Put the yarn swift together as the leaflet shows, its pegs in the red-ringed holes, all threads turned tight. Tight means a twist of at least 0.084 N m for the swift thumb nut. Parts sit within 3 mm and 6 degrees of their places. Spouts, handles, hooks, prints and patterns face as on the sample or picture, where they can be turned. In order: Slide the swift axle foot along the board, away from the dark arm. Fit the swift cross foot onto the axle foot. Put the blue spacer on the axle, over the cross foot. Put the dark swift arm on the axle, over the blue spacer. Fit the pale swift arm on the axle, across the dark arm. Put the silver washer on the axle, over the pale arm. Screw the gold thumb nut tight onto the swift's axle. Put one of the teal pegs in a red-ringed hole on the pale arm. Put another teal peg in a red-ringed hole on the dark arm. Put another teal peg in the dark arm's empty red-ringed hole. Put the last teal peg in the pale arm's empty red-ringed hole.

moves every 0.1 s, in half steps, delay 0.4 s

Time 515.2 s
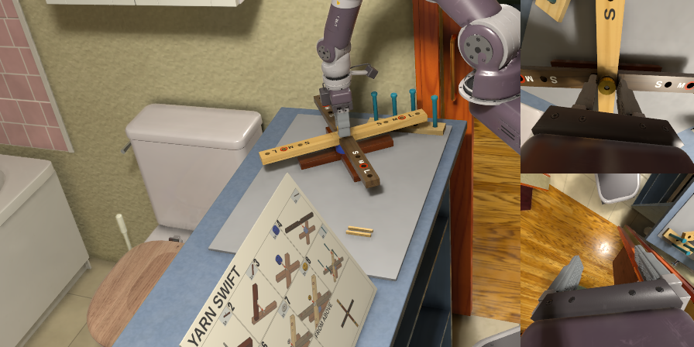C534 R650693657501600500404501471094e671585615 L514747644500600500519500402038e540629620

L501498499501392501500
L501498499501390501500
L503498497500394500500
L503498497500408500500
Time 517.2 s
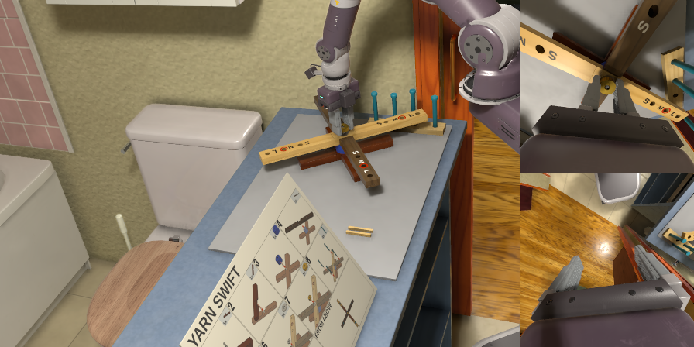C534 R650693657501600500404501471094e671586615 L514747645501600500587499549027e539629620

L501498499501608501500
L501498499501610501500
L501498499501608501500
L501498499501608501500
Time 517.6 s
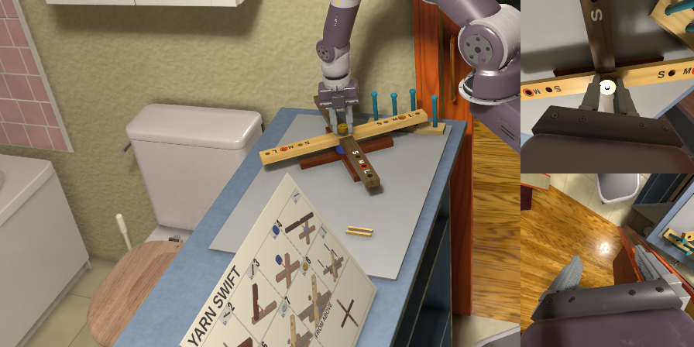C534 R650693657501600500404501471094e671586615 L514747645500600500598499480027e539629620

L501498499500608500500
L501498499500608500500
L501498499501608499500
L501498499501610499500
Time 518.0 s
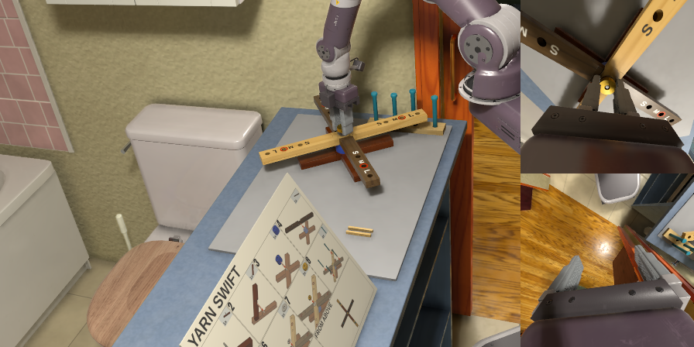C534 R650693657501600500404501471094e671586615 L514747645500600499552499414027e540629620

L503498497500610500500
L504500499500608500500
L503498497500608500500
L503498497500608500500
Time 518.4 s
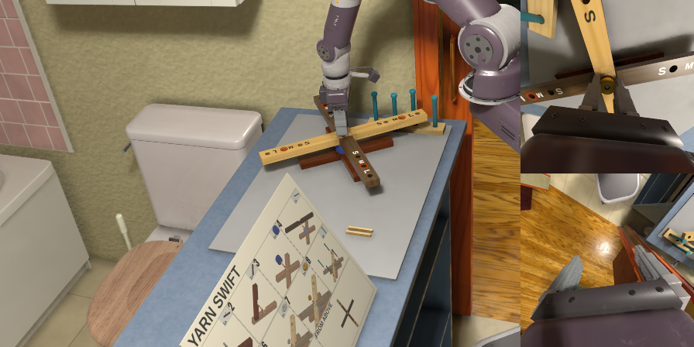C534 R650693657501600500404501471094e671586615 L514747645500600499472499404027e540629620

L501498499500608500500
L501498499500610500500
L501498499500608500500
L501498499500608500500
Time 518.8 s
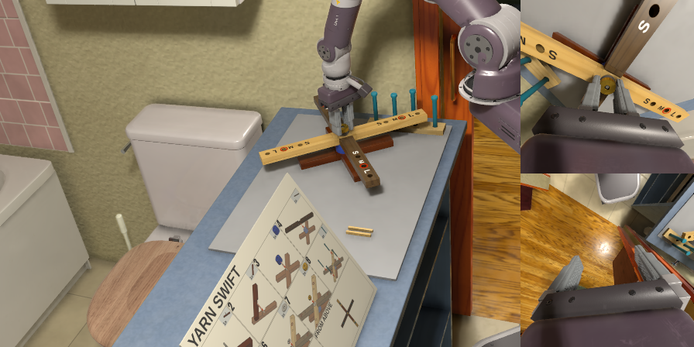C534 R650693657501600500404501471094e671586615 L514747645499600500410499455027e540629620

L501498499500608500500
L501498499500608500500
L501498499500608500500
L501498499499610501500
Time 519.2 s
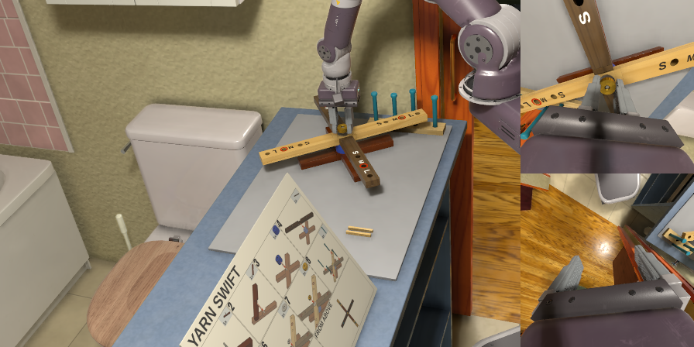C534 R650693657501600500404501471094e671586615 L514747645500600500406499535027e540629620

L501498499499610501500
L501498499500606500500
L501498499500592500500
L501498499499574501500
